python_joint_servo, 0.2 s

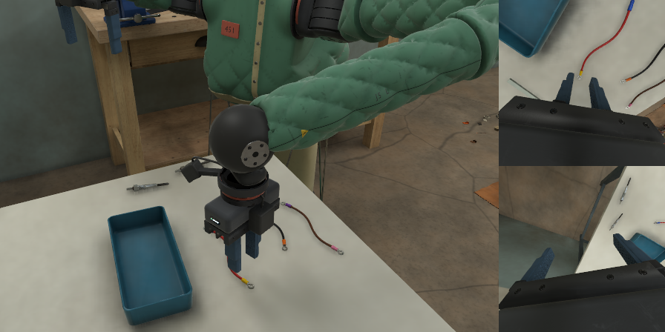R joints 110 37 -86 113 -69 98 -101, 639 -58 270, 0 0 -100, 0 100 0, 110. L joints 116 53 -123 97 104 -77 116, 811 383 55, 0 0 -100, -98 20 0, 30. Torso joints 487. Camera 1248 642 553, -73 -41 -55, -50 87 0
right.servo_j([1.924, 0.639, -1.493, 1.974, -1.201, 1.718, -1.769])
right.gripper.move(0.110)
left.servo_j([2.030, 0.923, -2.147, 1.694, 1.817, -1.338, 2.032])
left.gripper.move(0.030)
torso.move(0.487)

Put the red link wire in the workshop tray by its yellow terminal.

left.servo_j([2.001, 0.919, -2.154, 1.694, 1.791, -1.312, 2.024])
